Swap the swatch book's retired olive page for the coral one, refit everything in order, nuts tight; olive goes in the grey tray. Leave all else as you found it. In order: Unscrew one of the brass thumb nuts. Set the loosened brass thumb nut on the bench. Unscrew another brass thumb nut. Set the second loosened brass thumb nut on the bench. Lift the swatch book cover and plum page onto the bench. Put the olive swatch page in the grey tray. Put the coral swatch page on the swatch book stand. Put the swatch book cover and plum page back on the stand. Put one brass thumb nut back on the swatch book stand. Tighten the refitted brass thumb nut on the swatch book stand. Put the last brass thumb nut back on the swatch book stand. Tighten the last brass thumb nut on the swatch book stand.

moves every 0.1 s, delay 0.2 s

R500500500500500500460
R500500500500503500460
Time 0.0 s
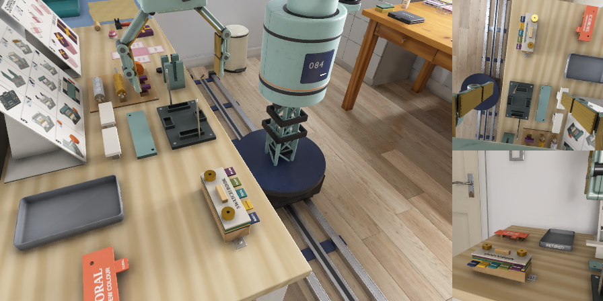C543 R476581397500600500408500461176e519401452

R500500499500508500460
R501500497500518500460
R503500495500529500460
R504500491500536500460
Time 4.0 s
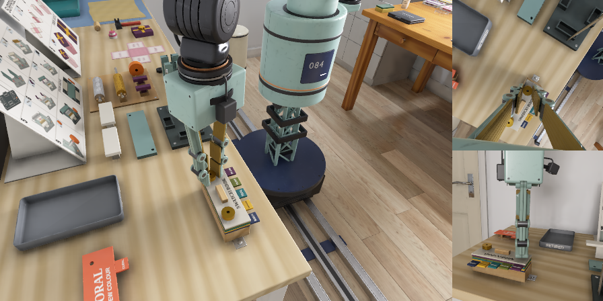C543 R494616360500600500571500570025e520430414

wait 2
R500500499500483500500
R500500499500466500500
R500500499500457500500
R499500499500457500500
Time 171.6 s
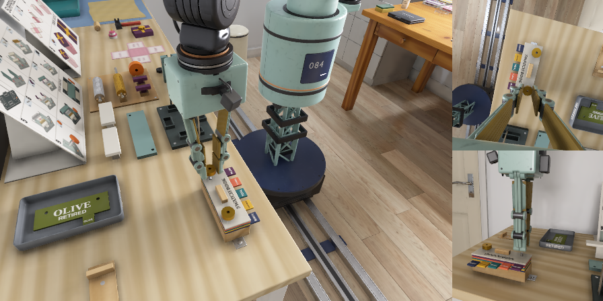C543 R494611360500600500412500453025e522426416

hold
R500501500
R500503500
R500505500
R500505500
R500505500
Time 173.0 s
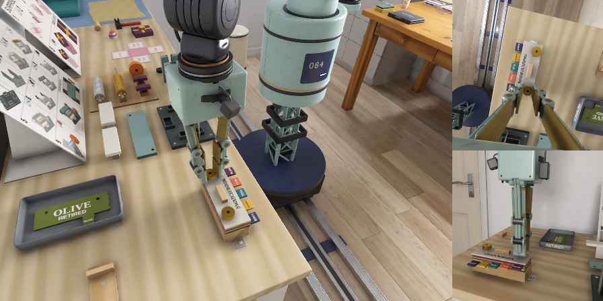C543 R494615360500600500405500468025e521429414

R500500500500542500500
R500500500500542500500
R500500500500543500500
R500500500500542500500
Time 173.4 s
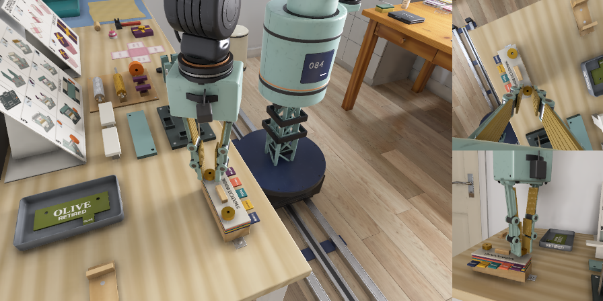C543 R494615360500600500404500528025e521429414

R500500500500542500500
R500500500500542500500
R500500500500543500500
R500500500500543500500
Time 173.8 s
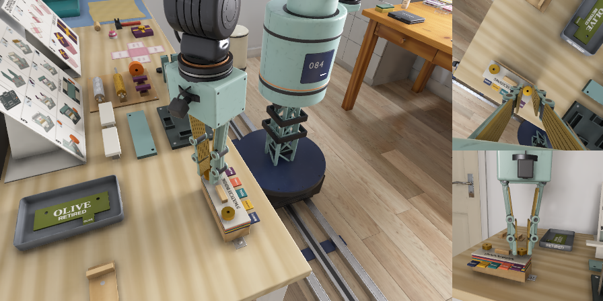C543 R494615360500600500437500578025e521429414

R500500500500542500500
R500500500500542500500
R500500500500543500500
R500500500499543500500
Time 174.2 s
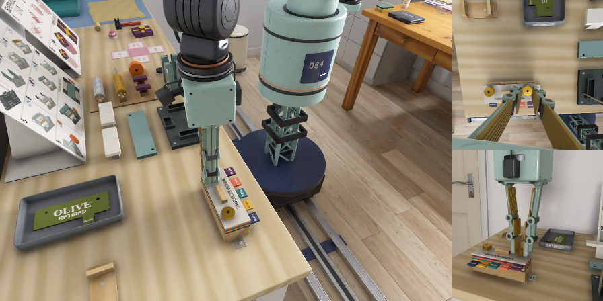C543 R494615360500600500494500600025e521429414

R500500500500542500500
R500500500500542500500
R500500500499542500500
R500500500500543500500
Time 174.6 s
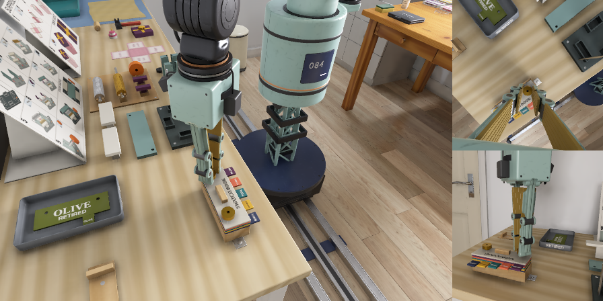C543 R494615361500600501553499585025e521429414

R500500500500543500500
R500500500500542500500
R500500500499542500500
R500500500500543500500
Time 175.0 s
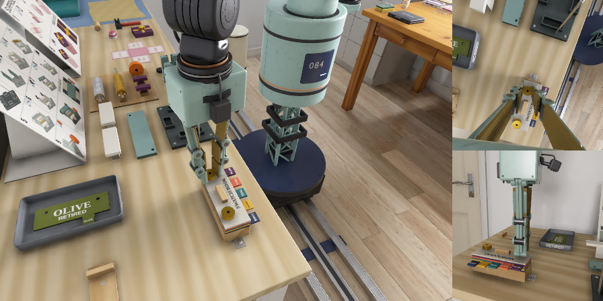C543 R494615361500600500592500539025e520429414

R500500500500542500510
R500500500500529500508
R500500500500513500500
hold
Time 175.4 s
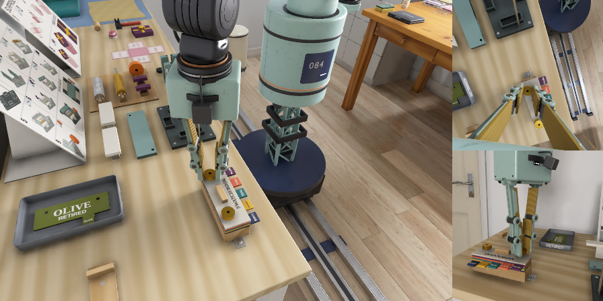C543 R494615361500600500598500480026e521429414

hold
hold
R500497500500491500500
R500494500500482500500
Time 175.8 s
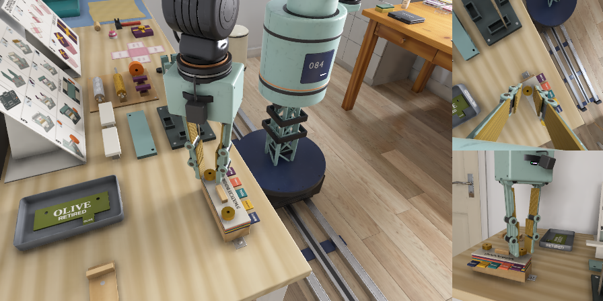C543 R494615361500600500597500475033e520429414

R500495499500471500500
R500498499500462500500
R500501500500458500500
R500500500500457500500
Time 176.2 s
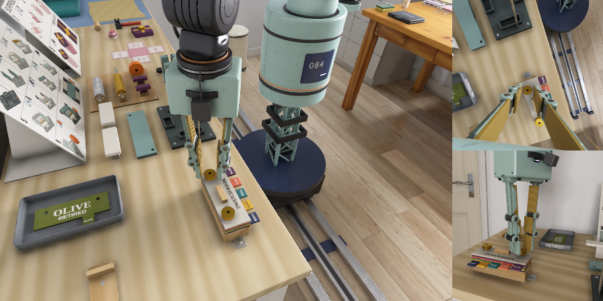C543 R494613360500600500600500505033e521428415

R500500500500457500500
R500500500500457500500
R500500500500457500500
R500500500500457500500
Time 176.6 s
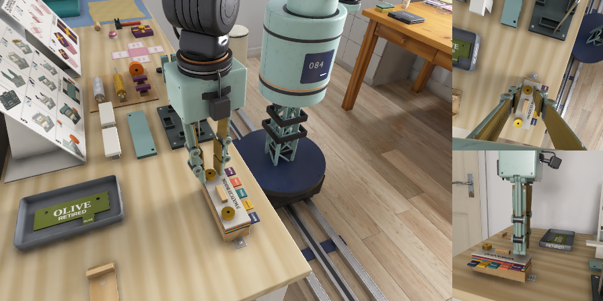C543 R494613360500600500578500562033e521428415

R500500500500457500500
R500500500500458500500
R500500500500458500500
R500500500500457500500
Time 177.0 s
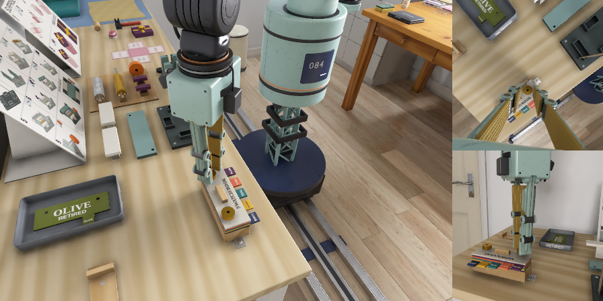C543 R494613360500600500527500596033e521428415

R500500500500457500500
R500500500500457500500
R500500500500457500500
R500500500500457500500
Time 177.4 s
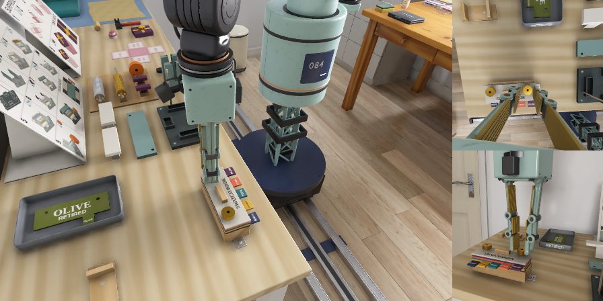C543 R494613360500600500466500594033e521428415

R500500500500458500500
R500500500500458500500
R500500500500457500500
R500500500500457500500
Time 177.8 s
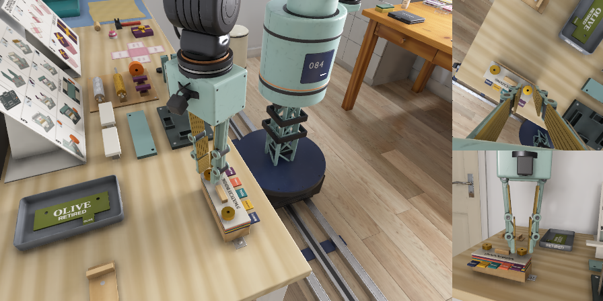C543 R494613360500600500418500557033e521428415

R500500500500458500500
R500500500500458500500
R500500500500457500500
R500500500500457500500
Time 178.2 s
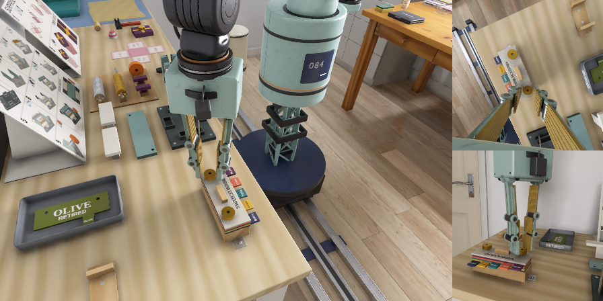C543 R494613360500600500400500499033e521428415

R500500500500458500500
R500500500500458500500
R500500500500457500500
R500500500500457500500
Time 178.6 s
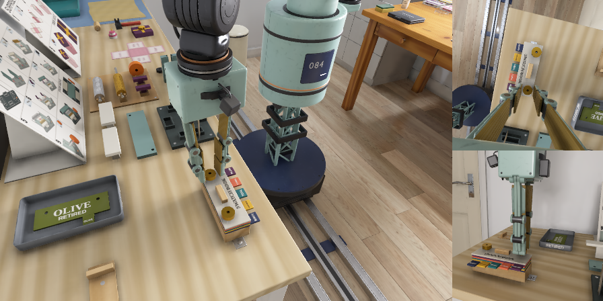C543 R494613360500600500419500441033e521428415

R500500500500457500500
R500500500500457500500
R500500500500458500500
R500500500500458500500
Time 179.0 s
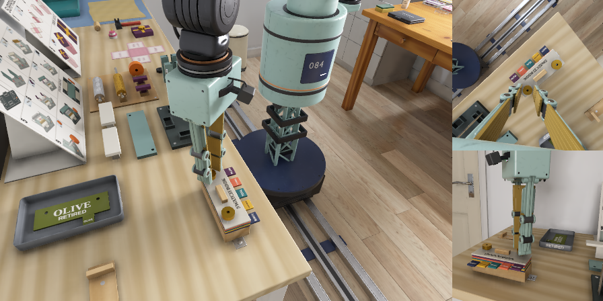C543 R494613360500600500469500405033e521428415

R500500500500457500500
R500501500500461500500
R500504500500470500500
R500505500499481500500
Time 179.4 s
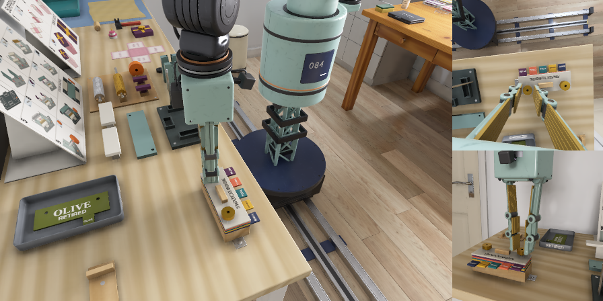C543 R494613360500600500529500404033e521428415

R500504500499491500500
hold
hold
R500500500500501500483
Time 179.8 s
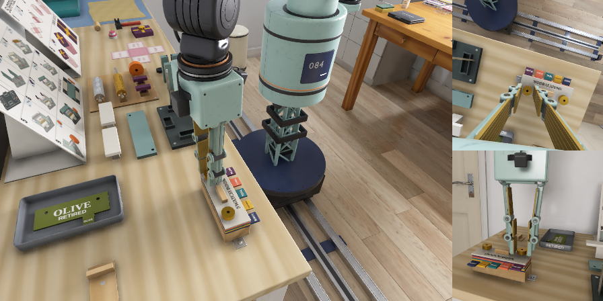C543 R494615360500600500551500414033e521429414

hold
hold
hold
hold
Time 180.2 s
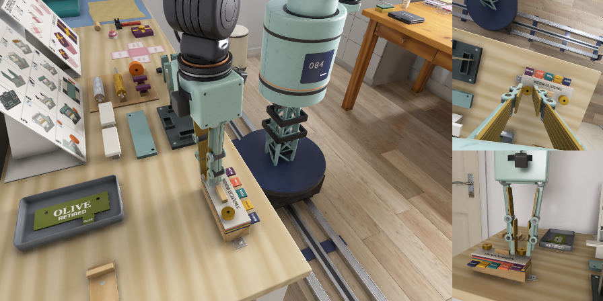C543 R494615361500600500551500414025e520429415

hold
R500500500500507500500
R500500500500524500500
R500500500500537500500
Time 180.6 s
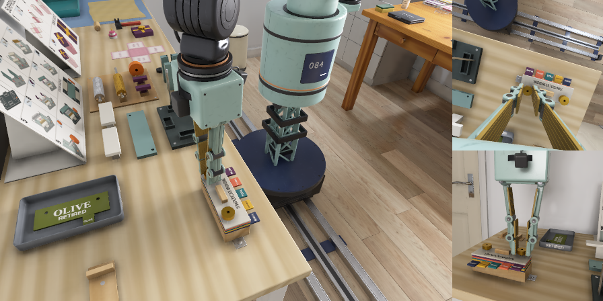C543 R494615361500600500548500412025e521429414

R500500500500542500500
R500500500500542500500
R500500500500543500500
R500500500500543500500
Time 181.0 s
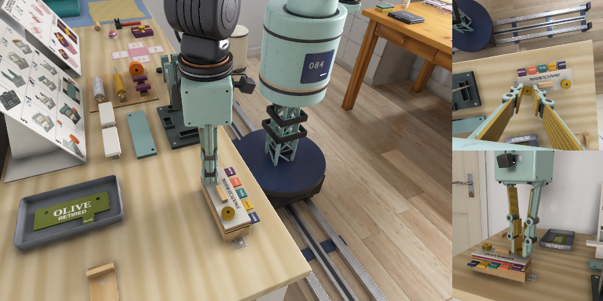C543 R494615361500600500493500400025e521429414

R500500500500543500500
R500500500500542500500
R500500500500542500500
R500500500500543500500
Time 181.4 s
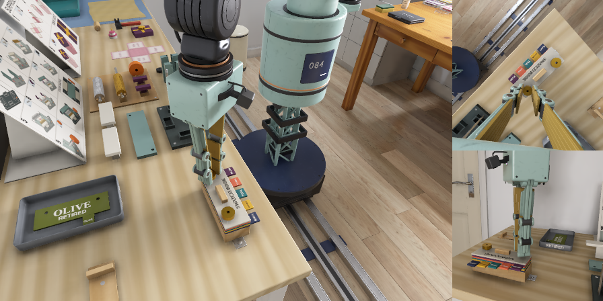C543 R494615361500600500437500423025e521429414

R500500500500543500500
R500500500500543500500
R500500500500543500500
R500500500500542500500
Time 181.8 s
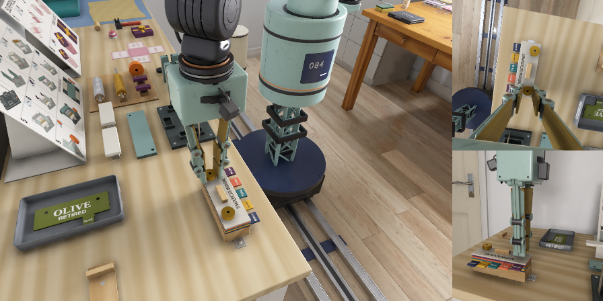C543 R494615360500600500403500474025e521429414

R500500500499542500500
R500500500499542500500
R500500500500543500500
R500500500500543500500
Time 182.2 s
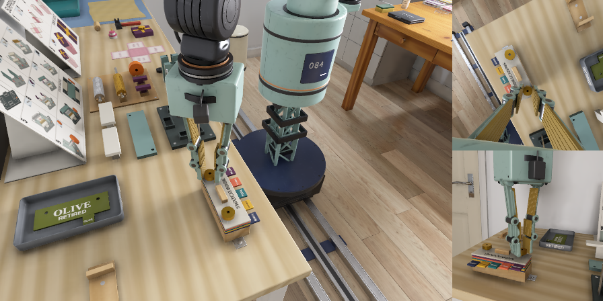C543 R494615361500600500406500534025e521429414

R500500500500542500500
R500500500499542500500
R500500500500543499500
R500500500500543500500
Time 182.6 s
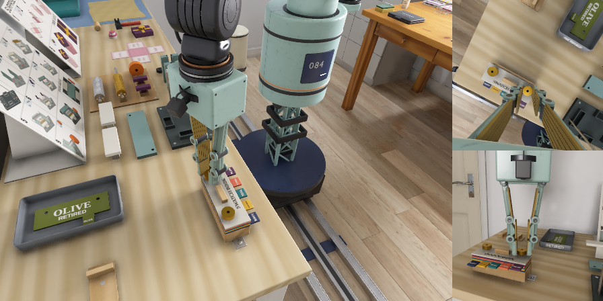C543 R494615360500600500443500582025e521429414

R500500500500543500500
R501500500499543500500
R500500500500542500500
R500500500500542500500
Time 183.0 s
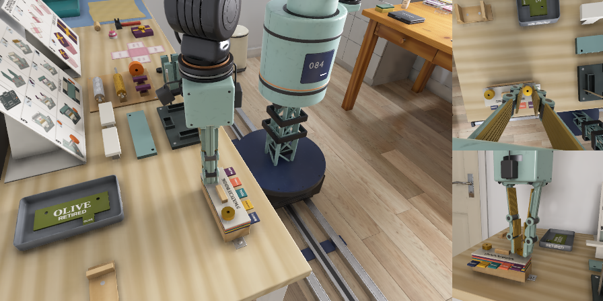C543 R494615361500600500502500600025e521429414

R500500500499542500500
R500500500499543500500
R500500500499543500500
R500500500500543500500
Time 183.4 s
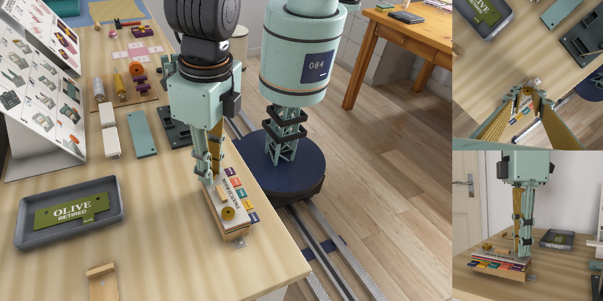C543 R494615361500600500559500581025e521429414

R500500500500542500500
R500500500499542500500
R500500500500543500500
R500500500500543500500
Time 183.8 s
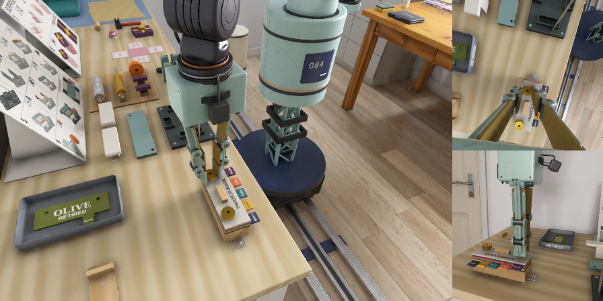C543 R494615361500600500595500532025e521429414

R500500500500542500510
R500500500499530500508
R500500500500514500500
hold
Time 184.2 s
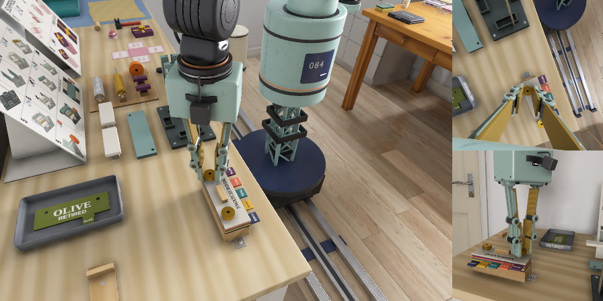C543 R494615360500600500597500477030e520429414

hold
hold
R500496500500491500500
R500493500500482500500
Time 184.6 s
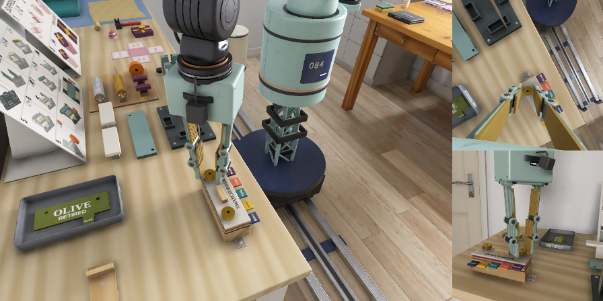C543 R494615361500600500597500474033e520429414

R501494500500471500500
R500498499500462500500
R500500499500457500500
R500500500500457500500
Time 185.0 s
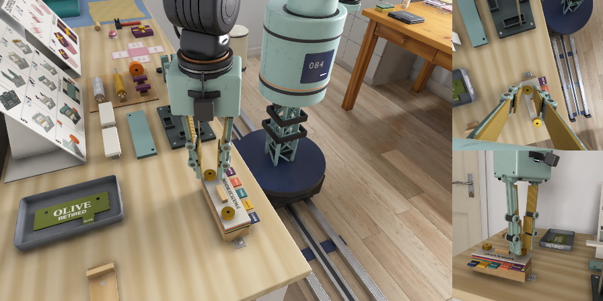C543 R494613360500600500599500512033e521428415

R500500500500458500500
R500500500500458500500
R500500500500457500500
R500500500500457500500
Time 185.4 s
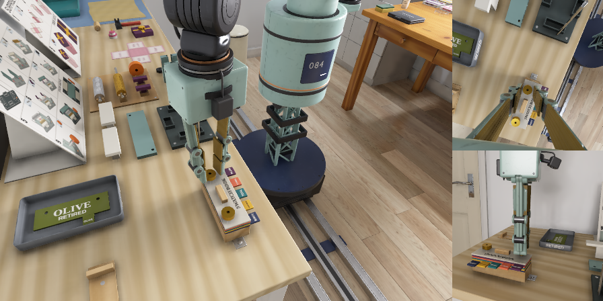C543 R494613360500600500574500568033e521428415

R500500500500457500500
R500500500500458500500
R500500500500458500500
R500500500500457500500
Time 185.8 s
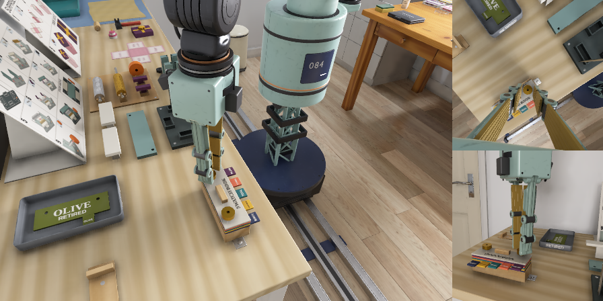C543 R494613360500600500520500598033e521428415

R500500500500457500500
R500500500500458500500
R500500500500458500500
R500500500500457500500
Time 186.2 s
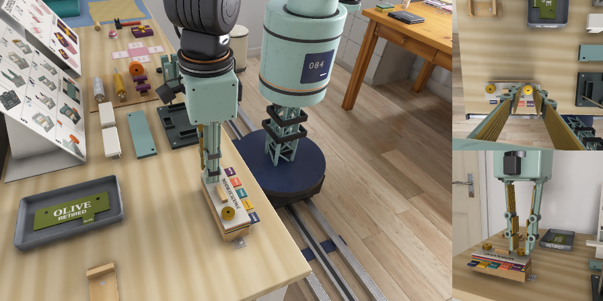C543 R494613360500600500460500592033e521428415

R500500500500457500500
R500500500501457500500
R500500500500457500500
R500500500500458500500
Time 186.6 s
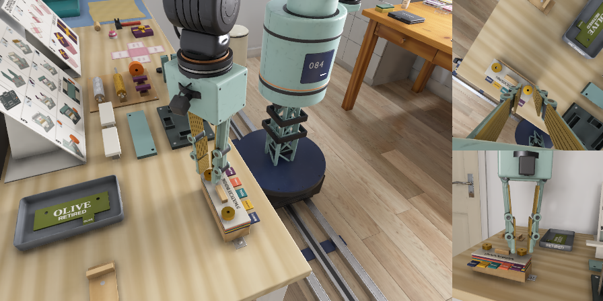C543 R494613360500600500414500551033e521428415

R499500500500458500500
R500500500500457500500
R500500500500457500500
R500500500500458500500
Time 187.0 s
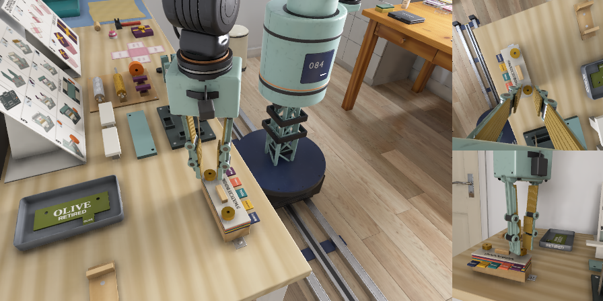C543 R494613360500600500400500492033e521428415

R500500500500457500500
R500500500500457500500
R500500500500457500500
R500500500500458500500
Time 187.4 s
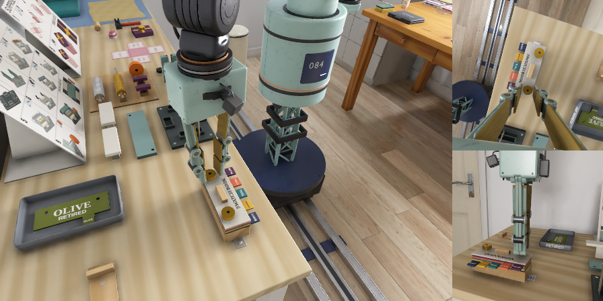C543 R494613361500600500424500435033e521428415

R500500500500458500500
R500500500499458500500
R500500500499457500500
R500500500500457500500
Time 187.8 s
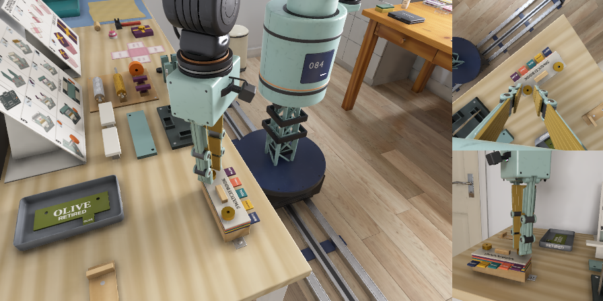C543 R494613360500600500475500403033e521428415

R500500500500457500500
R500502500500461500500
R500505500500470500500
R500506500500481500500
